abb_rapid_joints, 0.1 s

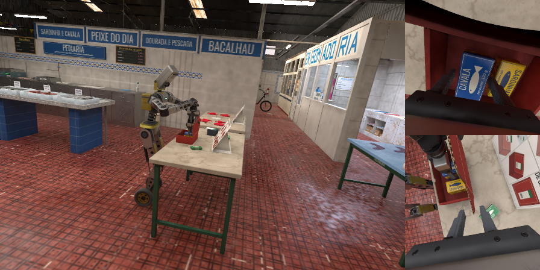R joints 70 56 -56 101 97 -92 -42, 453 -220 262, 4 37 -93, 100 -10 0, 33. L joints 67 16 -89 93 68 -86 72, 397 7 69, -1 0 -100, -10 -99 0, 76. Torso joints 445. Base. Camera 711 -2341 711, -7 96 -26, 99 10 10
T_ROB_R: MoveAbsJ [69.8,56.0,-56.2,100.7,96.9,-92.1,-41.7], vmax, fine, tool0;
T_ROB_R: g_MoveTo 33.4;
T_ROB_L: MoveAbsJ [67.3,15.6,-89.2,92.9,68.2,-85.9,72.0], vmax, fine, tool0;
T_ROB_L: g_MoveTo 76.4;
Set_torso [445.1];
Set_base [0.0,0.0,0.0];

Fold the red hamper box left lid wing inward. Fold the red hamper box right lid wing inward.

T_ROB_R: MoveAbsJ [69.8,56.0,-56.2,100.8,97.0,-92.0,-41.6], vmax, fine, tool0;
T_ROB_L: MoveAbsJ [68.9,16.4,-87.8,95.2,69.4,-87.8,72.4], vmax, fine, tool0;
Set_base [0.1,0.1,0.0];
